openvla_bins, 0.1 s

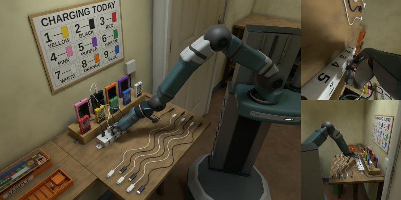R -169 117 1037, -72 15 68, -52 53 -67, 5, tips 16 33 106, 18 61 110, 7 45 63. Base. Camera 749, 0 -81 -59

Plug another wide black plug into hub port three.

128 128 128 128 128 128 39 129 126 127 128 131 127 128 127 132 128 128 128
